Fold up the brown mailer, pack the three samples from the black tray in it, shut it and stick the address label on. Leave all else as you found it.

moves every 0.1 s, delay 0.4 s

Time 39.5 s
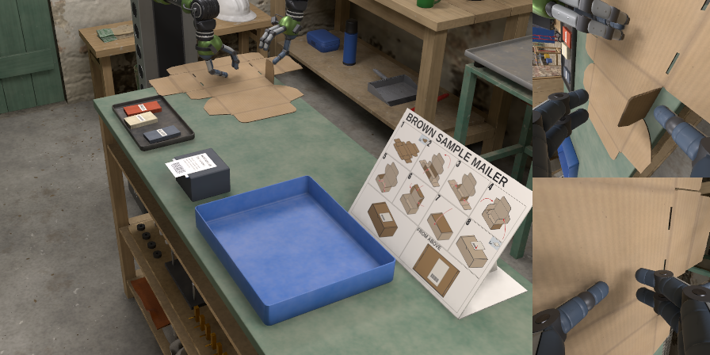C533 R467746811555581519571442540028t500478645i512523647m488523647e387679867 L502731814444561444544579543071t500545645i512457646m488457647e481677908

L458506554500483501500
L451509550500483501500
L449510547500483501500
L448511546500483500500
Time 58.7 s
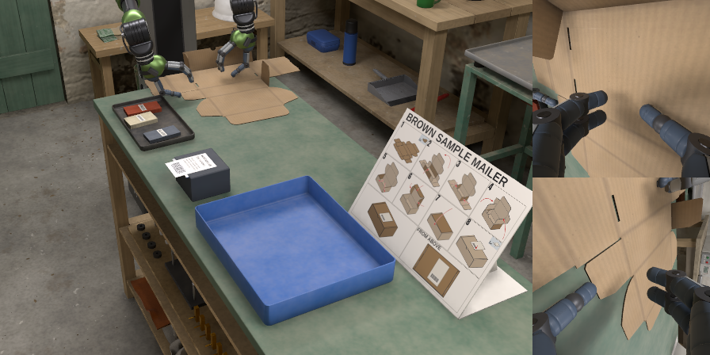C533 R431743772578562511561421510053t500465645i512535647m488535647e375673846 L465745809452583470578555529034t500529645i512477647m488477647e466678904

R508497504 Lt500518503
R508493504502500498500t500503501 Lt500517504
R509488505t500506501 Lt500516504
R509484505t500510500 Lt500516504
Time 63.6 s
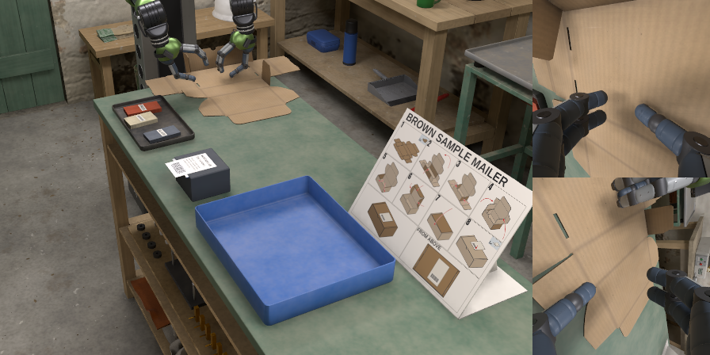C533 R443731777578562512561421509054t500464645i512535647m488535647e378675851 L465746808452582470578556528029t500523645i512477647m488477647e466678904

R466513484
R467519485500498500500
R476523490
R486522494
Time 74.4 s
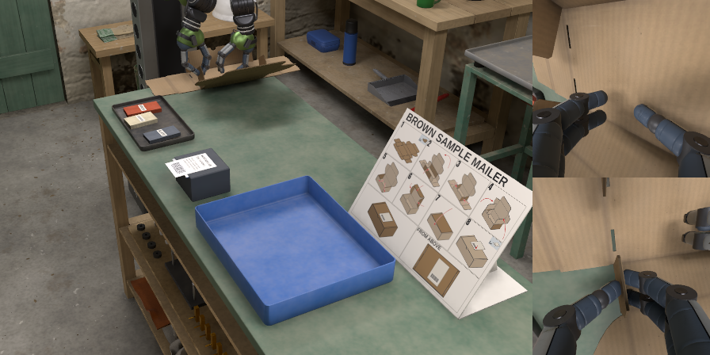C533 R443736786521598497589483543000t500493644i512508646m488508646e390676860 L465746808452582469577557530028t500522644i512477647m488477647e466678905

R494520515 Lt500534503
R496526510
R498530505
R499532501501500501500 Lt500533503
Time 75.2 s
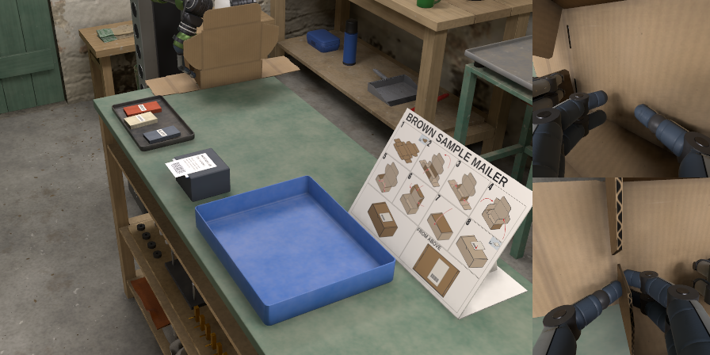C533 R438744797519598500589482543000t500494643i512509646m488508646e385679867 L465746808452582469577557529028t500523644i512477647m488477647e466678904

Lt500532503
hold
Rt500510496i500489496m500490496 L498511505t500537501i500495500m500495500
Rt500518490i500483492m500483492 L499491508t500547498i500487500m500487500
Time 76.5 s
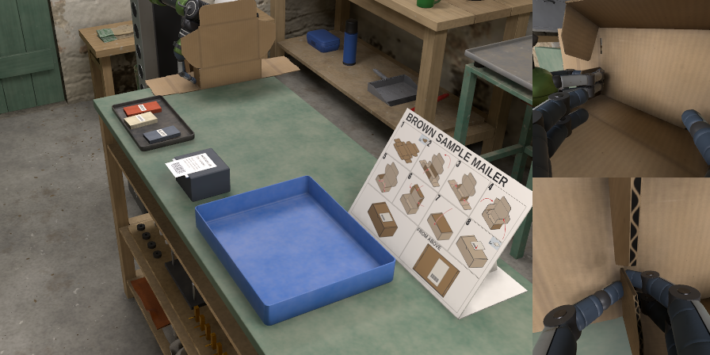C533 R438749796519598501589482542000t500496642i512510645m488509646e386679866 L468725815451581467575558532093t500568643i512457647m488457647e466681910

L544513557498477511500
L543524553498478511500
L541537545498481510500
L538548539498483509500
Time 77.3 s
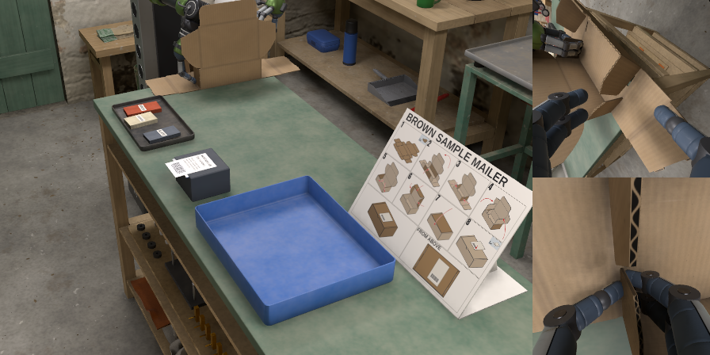C533 R438749796519598501589482542000t500496642i512510645m488509646e386679866 L496730852456567440536574556070t500544645i512457647m488457647e461686941

L524561519490486505500
L514561503484487501500
L509548480483491496500
L511527465486495492500
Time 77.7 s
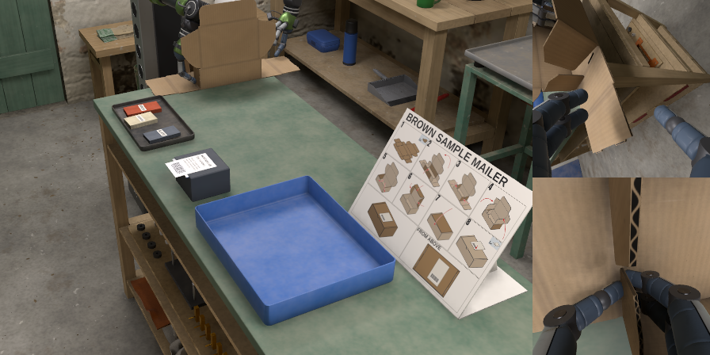C533 R438749796519598501589482542000t500496642i512510645m488509646e386679866 L508748863460560430517579558070t500544645i512457647m488457647e459686943

L510499467492498492500
L505478480m500501500
L500461492502500498500
L494452497507501500500
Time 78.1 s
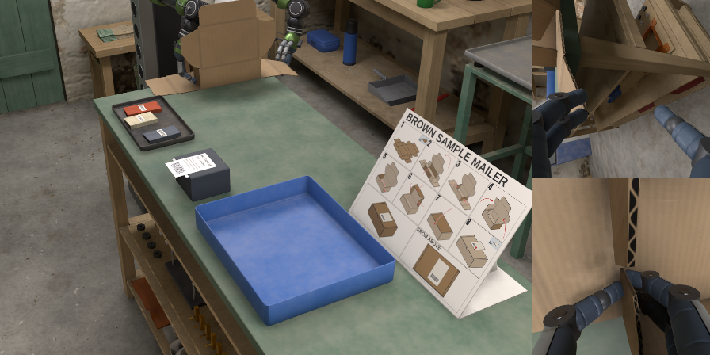C533 R438749796519598501589482542000t500495642i512510645m488508646e386679866 L514766863469546417510588546070t500544645i512457647m488456647e462686941

L487444496510501501500i500496500m500502500
L478440494512499501500m500501500
L465441492514491498500i500499500
L454445490514482494500
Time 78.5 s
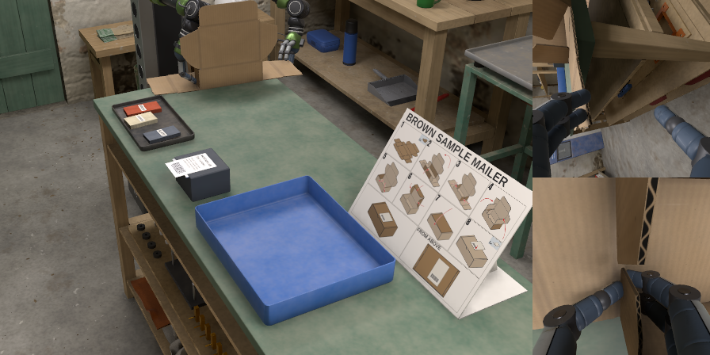C533 R439749796519598501589482542000t500496642i512510645m488508645e386679866 L516759856473545415514589543069t500544645i512459647m488456647e463686941

L442454487512472494500i500501500
L436463485510465496500
L434474483511464499500
L439483482513465501500
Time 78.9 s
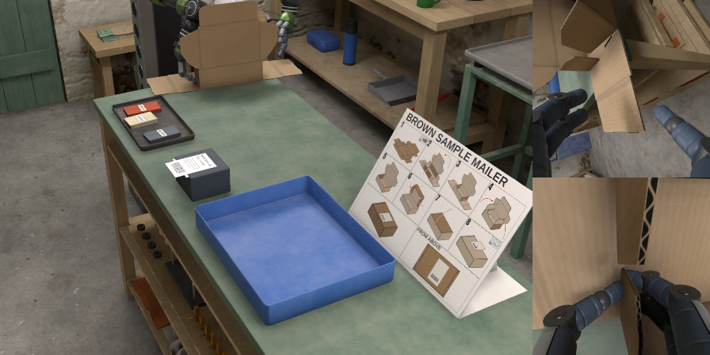C533 R439749796519598501589482542000t500496642i512510645m488508645e386679866 L508740854477557421512582556070t500544645i512456647m488457647e457686945

L449493483511466502500
L462500485505467502500
L477504485498476500500
L491505484493487498500
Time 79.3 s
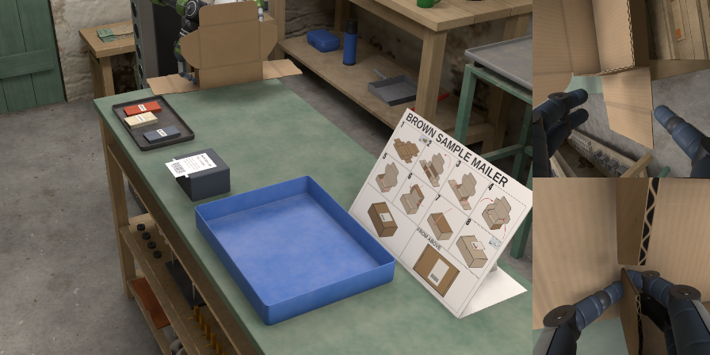C533 R439749796519598501589482542000t500496642i512510645m488508645e386679865 L489729849509568427492573568070t500544645i512457647m488457647e453685957

L501506481491499497500
L506507480491509496500
L505510483496524498500
L501514488503536500500
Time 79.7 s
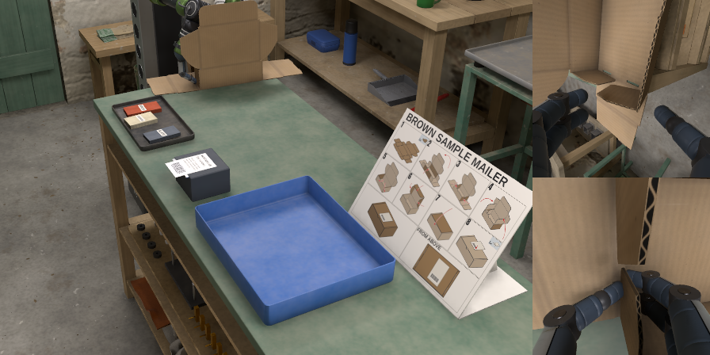C533 R439749796519598501589482542000t500496642i512510645m488508645e386679866 L477728844531572438469570564070t500544645i512457647m488457647e459686953

L498518492508535499500
L496521495510527496500
L496520497511514493500t500499500
L498516498512506489500
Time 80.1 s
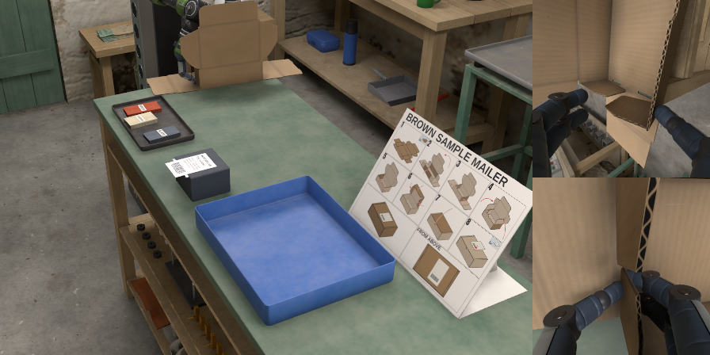C533 R439749796519598501589482542000t500496642i512510645m488508645e386679866 L478731838524566429480575563070t500545645i512457647m488457647e459686952

L503507501518511485500
L508499503523518482500
L507496503520517486500
hold
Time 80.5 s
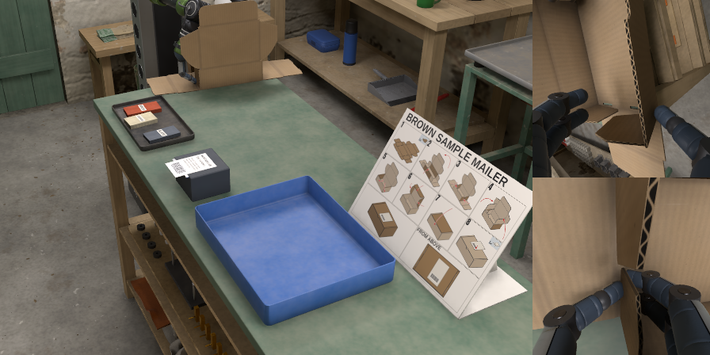C533 R439749796519598501589482542000t500496642i512510645m488508645e386679866 L477737836507573432503568573070t500544645i512457647m488457647e459686947

L501499501505504497500
hold
hold
hold
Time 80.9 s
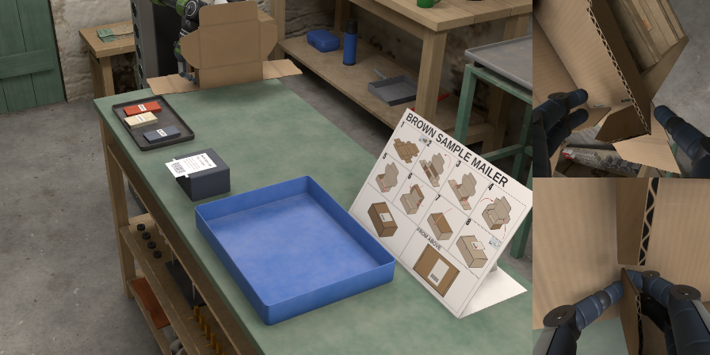C533 R439749796519598501589482542000t500496642i512510645m488508645e386679866 L479738837511585448526548584069t500544645i512457647m488457647e460686938

L511485508497503503500
L523472516493507508500
L541473523488513514500
L554486526484517518500
L563498527481519521500
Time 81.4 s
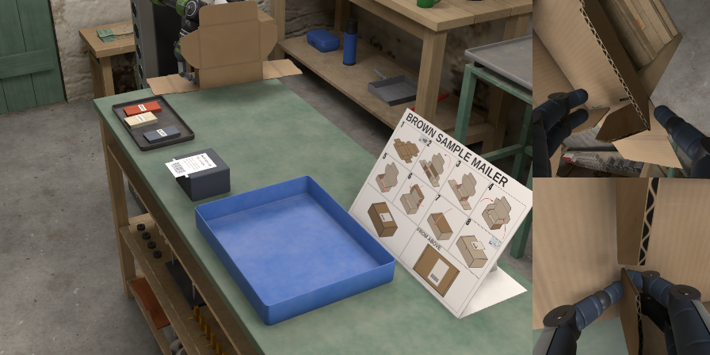C533 R439749796519598501589482542000t500496642i512510645m488508645e386679866 L479738838511586450528546584069t500544645i512457647m488457647e460686936

L566504526480520521500
L566512523481518517500
L565521520483515512500
L561531516487511507500
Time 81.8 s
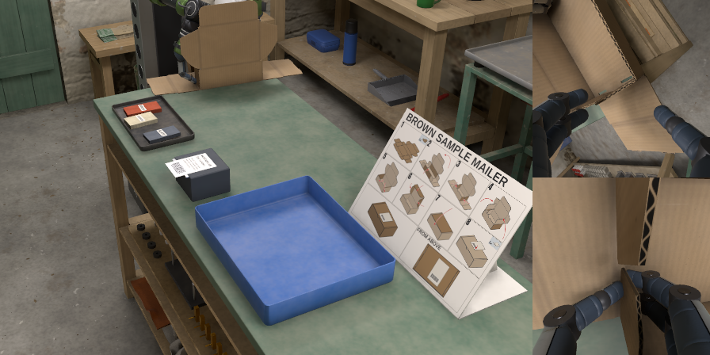C533 R439749796519598501589482542000t500496642i512510645m488508645e386679866 L490731844493580441531558575069t500544645i512457647m488457647e459686944

L557538513490508503500
L555542510492506501500
L550546508493506500500
L534557501492505498500
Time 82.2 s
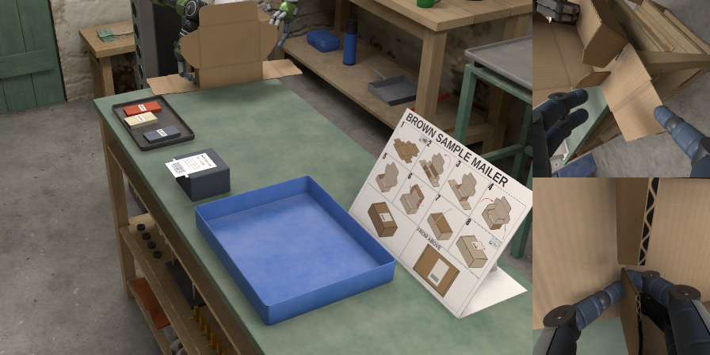C533 R439749796519598501589482542000t500496642i512510645m488508645e386679866 L510734851463561430530579553069t500544645i512457647m488457647e463686940

L513567493492504497500
L492564485494502498500
L479552481
L472533478499500499500
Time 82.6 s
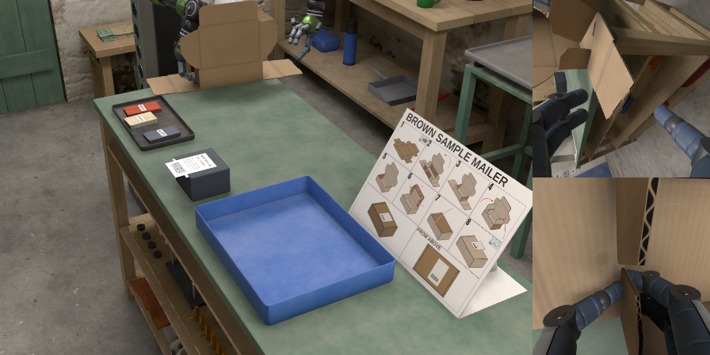C533 R439749796519598501589482542000t500496642i512510645m488508645e386679866 L529747855455551427531586540069t500544645i512457647m488457647e477684932

L471517479
L479498484501499500500
L487482491501499501500
L493471497502500502500
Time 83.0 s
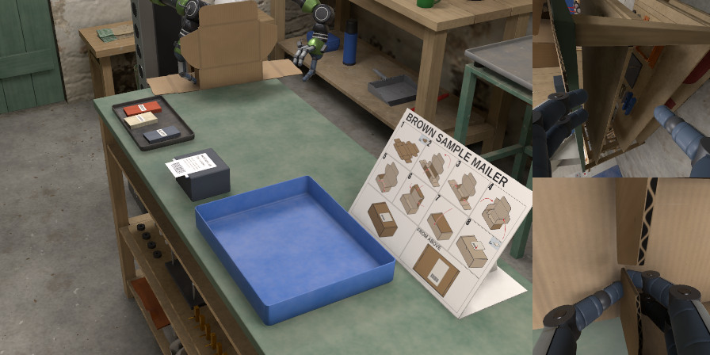C533 R439749796519598501589482542000t500496642i512510645m488508645e386679866 L531767852452545425533589532069t500544645i512457647m488457647e489680925

L495465500503500502500
L494461502505498502500
L492457503506495502500i500499500
L483450504509490503500
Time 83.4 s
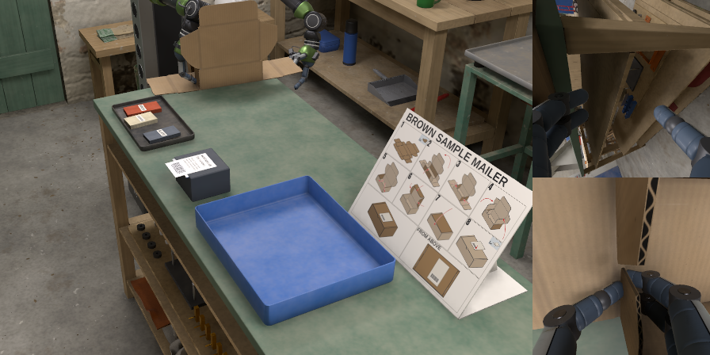C533 R439749796519598501589482542000t500496642i512510645m488508645e386679866 L524769846453545424533589532069t500544645i512457647m488457647e485681924

L472444505511484502500
L458442505513476499500
L450445504514472496500
L460461503510478495500
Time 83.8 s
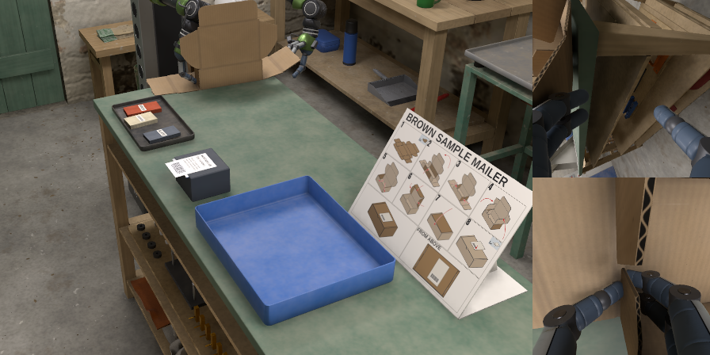C533 R439749796519598501589482542000t500496642i512510645m488508645e386679866 L522756846453548426531588537069t500544645i512458647m488457647e478684929

L478478501i500498499
L493492500501495499500
hold
Li500498500
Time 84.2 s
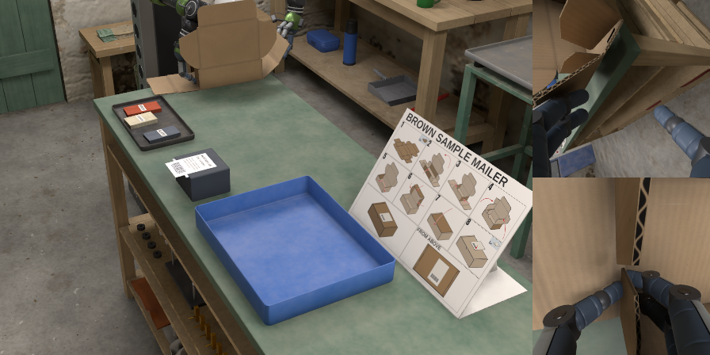C533 R439749796519598501589482542000t500496642i512510645m488508645e386679866 L511739848471559425520581556069t500544645i512458647m488457647e462686940

hold
L486496497500493500500
L464488494502479500500
L444483491506467500500
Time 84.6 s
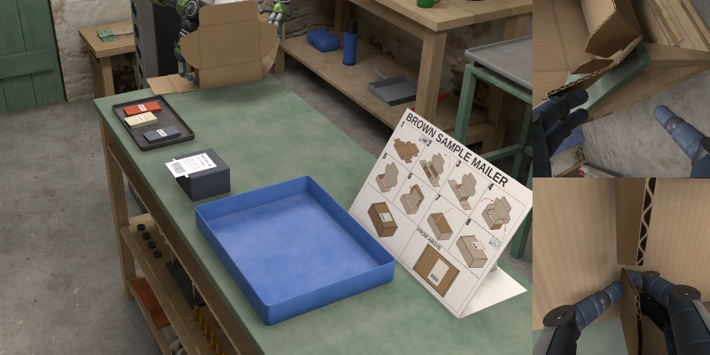C533 R439749796519598501589482542000t500496642i512510645m488508645e386679865 L506733848482563425515577562069t500544645i512457646m488457647e458686945

L435483489512464500500
L439488487514465500500i500499501
L450495486510466501500
L466501485503470500500i500500501
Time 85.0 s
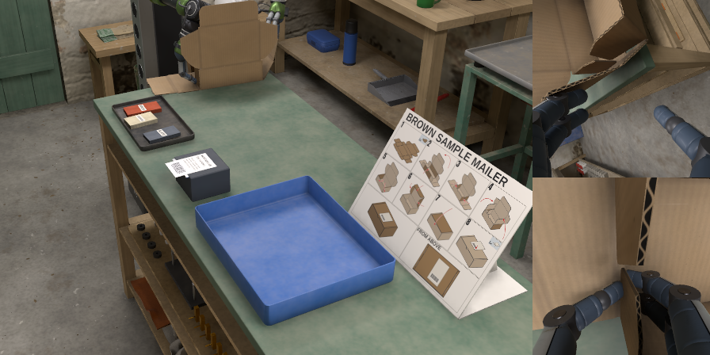C533 R439749796519598501589482542000t500495642i512510645m488508645e386679866 L502732847488564424510577563070t500544645i512457646m488457647e456686948

L481505484496480498500
L493507481493493496500i500503500
L501508478491504495500
L502510477494516496500i500504500
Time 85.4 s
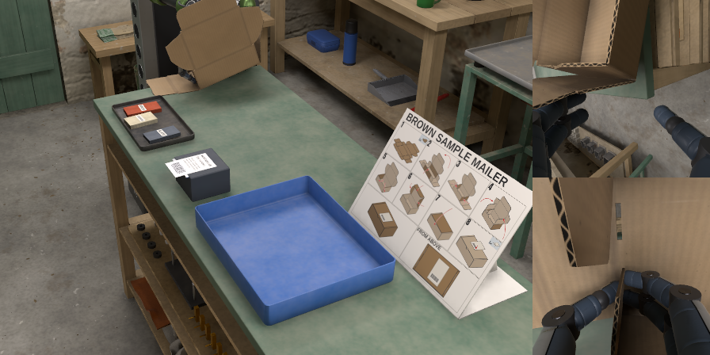C533 R439748796519598501589482542000t500493643i512509644m488506645e386679865 L484728844517573433481569570071t500544645i512455647m488457647e458686951

L499513480500530499500
L495517484506538499500
L491523489511535496500i500504501
L488526490513526493500
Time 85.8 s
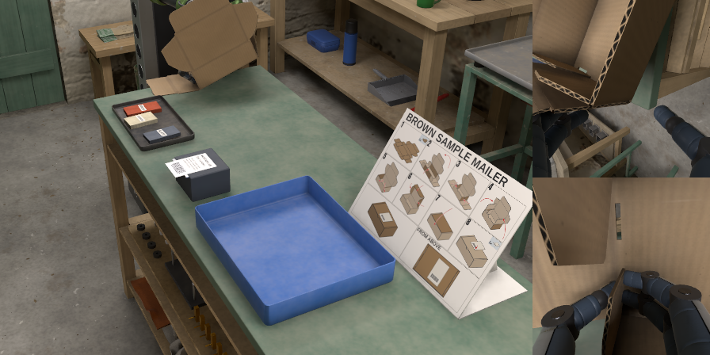C533 R439748796519598501589482542000t500493643i512509644m488505645e386679865 L481729839530567432472574561070t500544645i512456646m488457647e459686951

L485529489516516489500i500510503
R503513505t500529485m500489494 L488522489519513485500i500508504
Rt500529486i500488494m500491495 L493513491525521480500i500500505
Rt500525489i500492496m500494497 L497506493526524480500i500491506
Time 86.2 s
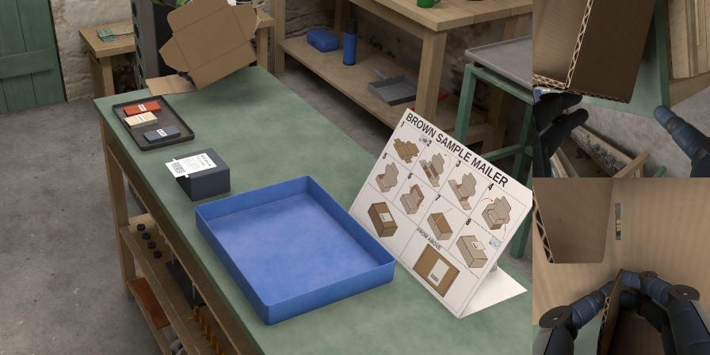C533 R438748795519598500589483542000t500490644i512506643m488502644e386679865 L483731836509566425492575566073t500544645i512451644m488457647e459686948

Rt500522492i500496498m500497498 L498503493521520485500i500483506
Rt500518494i500498500m500499500 Li500481504
Rt500515496i500502501m500503501 Li500480503
Rt500512497i500505502m500506502 Li500478502
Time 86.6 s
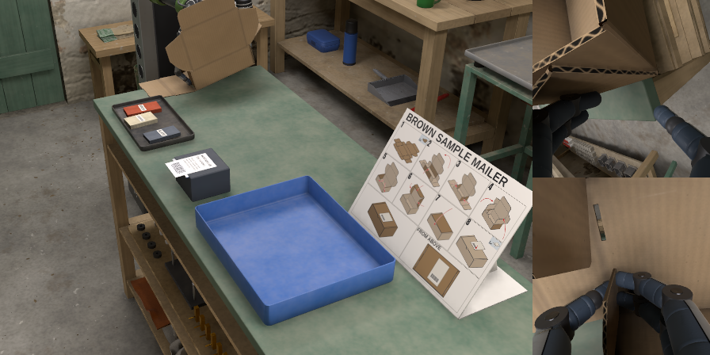C533 R436748794516599498590486542000t500486645i512501643m488500643e386679865 L482737836507576435511564576061t500544645i512474643m488457647e460686942

L491508492508503497500i500476501
Rt500515496i500503501m500503501 Li500473500
Ri500501501 Li500470500
Rt500517495m500499500 Li500468499
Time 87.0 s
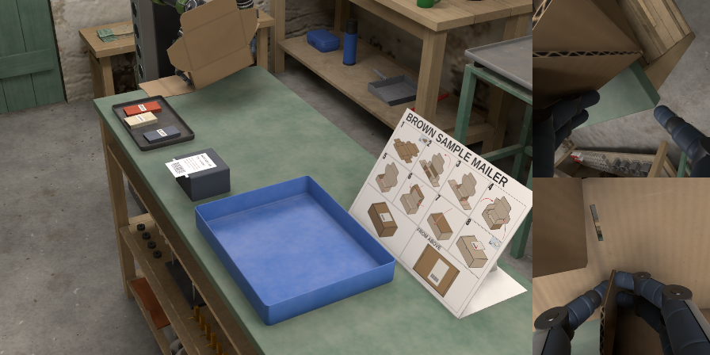C533 R437748795516599498589486543000t500483646i512502644m488500643e386679865 L484736836507582443529553580063t500544645i512469647m488457647e461686938

Rt500518494m500498499 Li500466498
Rt500519494i500499500 Li500464497
Rt500521493m500497499 Li500462496
Ri500499500 Li500461496
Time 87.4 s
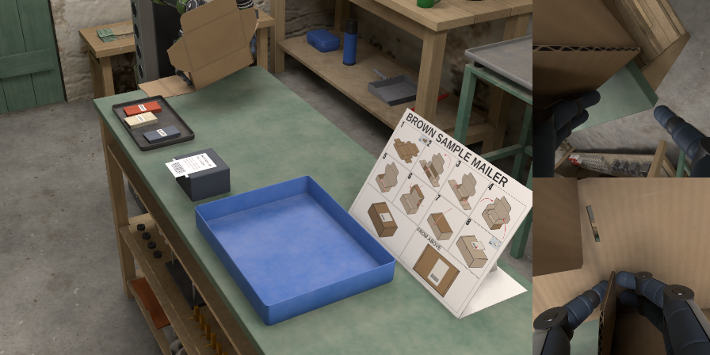C533 R437748795516599498589487543005t500481647i512503644m488505644e386679865 L483737837507584446530550581063t500544645i512469647m488457647e461686937

Rt500522492m500497499 Li500459495
Rt500523491i500498499 Li500458495
Rt500524491m500498499 L494505491i500457494
Ri500497499m500498499 L501504494i500456493
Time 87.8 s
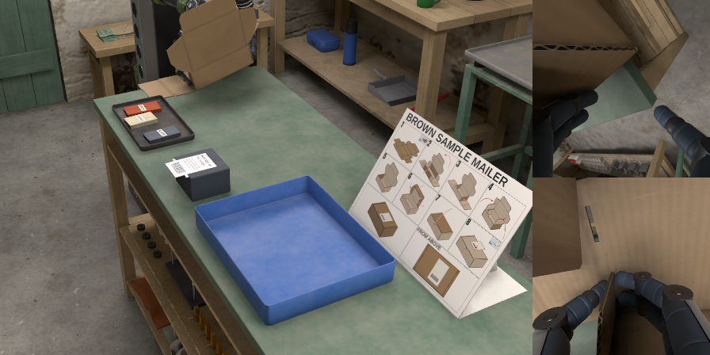C533 R437748795516599498589487543004t500481647i512502643m488503644e386679866 L483737837508584447530549582064t500544645i512467647m488457647e461686936

Rt500525491m500498499 L510502498502502499500i500455493
Rt500525490i500497498m500497499 L517501501499502501500i500456492
Rt500525490i500496498 L520500505496503504500i500461493
Rt500525489 L521500509493503507500i500472494
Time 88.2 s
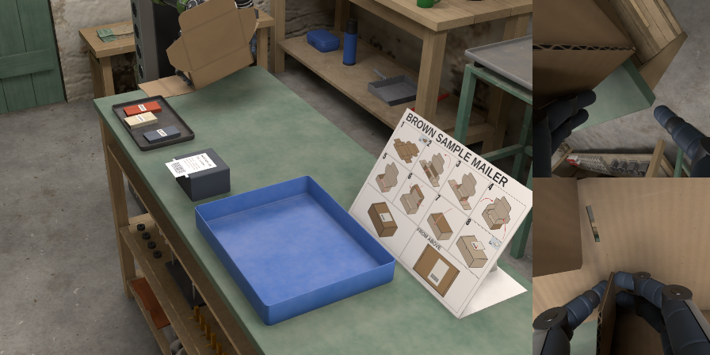C533 R437748795515599498590487543002t500482647i512501643m488501643e387679865 L484737837508585447530548582065t500544645i512465646m488457647e461686936

Ri500495498m500497498 L523498512490503510500i500486496
Rt500525489i500494498m500496498 L523497514488502512500i500500501
L523497515486502513500i500506502
Rt500525489i500492497m500493497 L522496516486501514500i500512504
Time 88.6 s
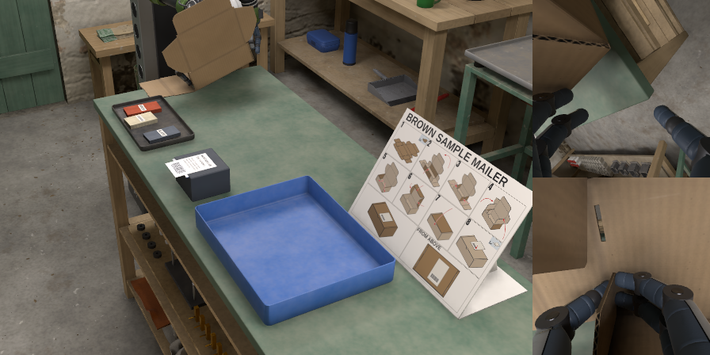C533 R437748794516599499590486542000t500485646i512501642m488499642e386679865 L488737838505584446530550581080t500544645i512436644m488457647e461686938

L521496515486501513500i500517504
Rt500525488i500490496m500490496 L517496512489501511500i500521504
L513497509491501508500i500520502
Rt500526487i500488495m500489495 Li500515501
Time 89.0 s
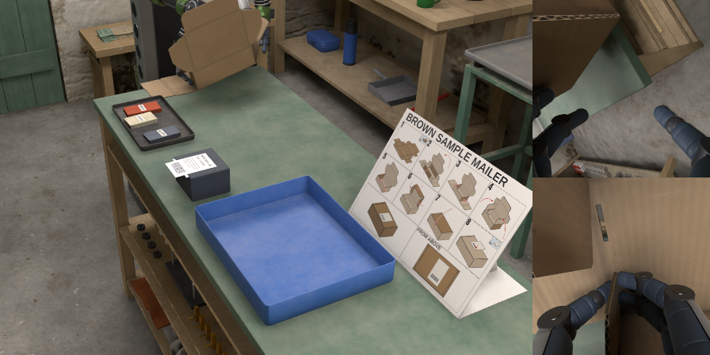C533 R438749795517599499589485542000t500488645i512503643m488502643e387679865 L495736842493576436525564573085t500544645i512427642m488457647e459686944

L504500503i500509500
Rt500527486i500487494m500487494
Li500502500
Rt500528485m500487493
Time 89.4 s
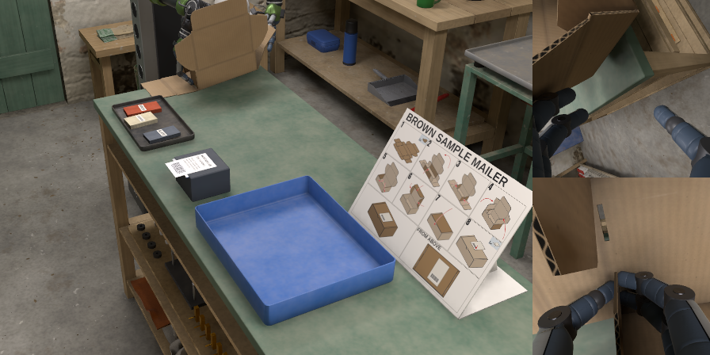C533 R438749795517599499589485542000t500489645i512503643m488503644e386679866 L500734846483565426516576563074t500544645i512448647m488457647e457686946

hold
hold
hold
L502501501
hold
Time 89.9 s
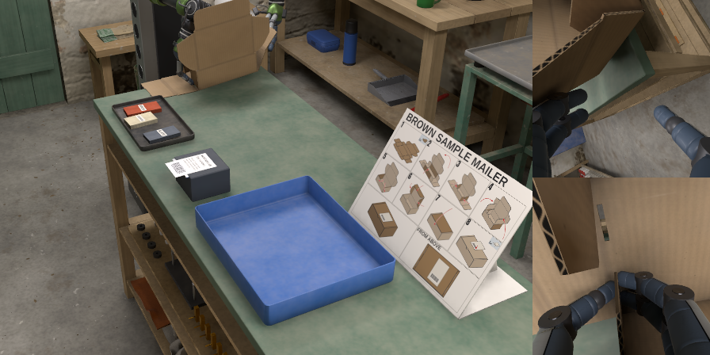C533 R438749795517599499589485543000t500489645i512503643m488503644e386679866 L501734847482563424515578561070t500544645i512456647m488457647e457686947

hold
hold
hold
R502511504500500502500 L498502505500498500500
R502512504497500506500 L496503511500496500500
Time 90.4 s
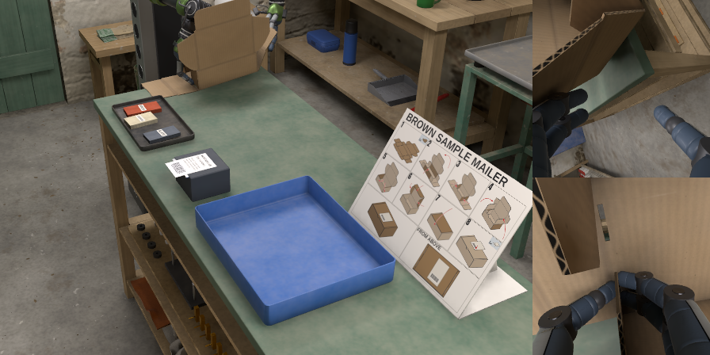C533 R438749795517599499589485543000t500489645i512503643m488503644e386679866 L502734847482563424515578561070t500544645i512457647m488457647e457686947

R503512503495500511500 L494505515500494500500
R502512503493500514500 L493505516500494500500
R502513502492500516500 L493506516500493500500
R501513501492500516500 L493505515500494500500
